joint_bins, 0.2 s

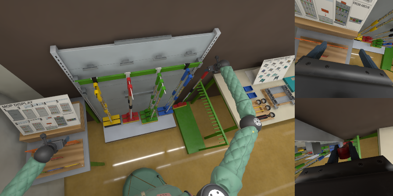R joints 70 62 -71 56 86 -61 -10, 928 -804 262, 42 1 -91, 3 -100 0, 30. L joints 75 91 -89 128 60 -55 44, 623 502 291, 50 -2 -86, -5 -100 0, 102. Torso joints 858. Base. Camera 339 67 1355, 37 -20 -91, -28 -96 9

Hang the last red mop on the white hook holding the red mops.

122 146 126 157 125 132 145 59 128 128 128 128 128 128 128 237 127 128 128 128
